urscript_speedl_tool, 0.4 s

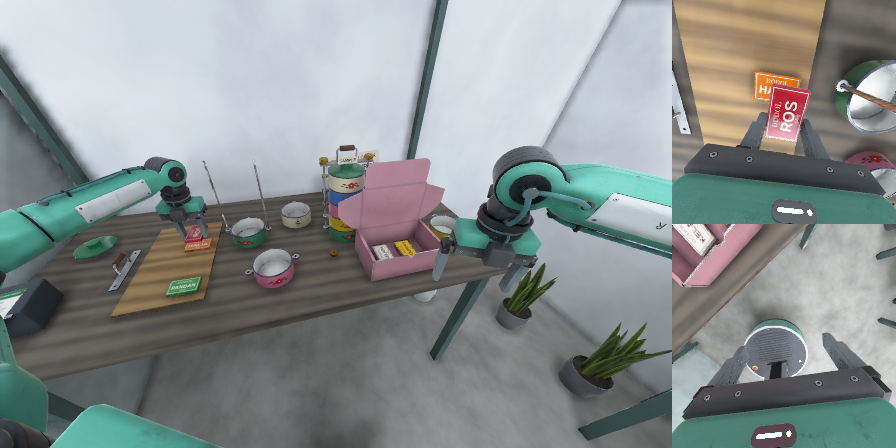R 257 340 282, 0 100 0, 97 0 -23, 110. L -449 450 554, -1 100 0, 98 1 19, 49. Base. Camera 537, 0 60 80, 100 0 0

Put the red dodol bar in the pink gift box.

speedl(in_tool([0.000, 0.000, 0.000, 0.00, 0.00, 0.00]), a=5) # right
rq_move(0) # right
speedl(in_tool([-0.107, 0.197, -0.043, -0.01, -0.01, -0.02]), a=5) # left
rq_move(150) # left
set_base([0.000, 0.000, 0.000])
